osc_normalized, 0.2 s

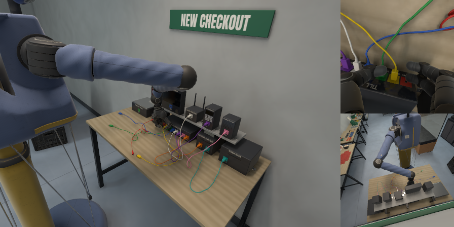R 769 -214 42, 25 -12 -96, -7 99 -14, 43, tips 0 -35 159, 15 29 160, -15 31 160. Base. Camera -146 -1050 787, 68 58 -45, 67 -74 6

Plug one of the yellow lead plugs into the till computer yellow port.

[-0.032, 0.001, 0.076, -0.005, 0.011, 0.012, 0.37, 0.000, -0.008, 0.003, 0.000, 0.000, 0.000, 0.000, 0.000, 0.000, 0.000, 0.000, 0.000]
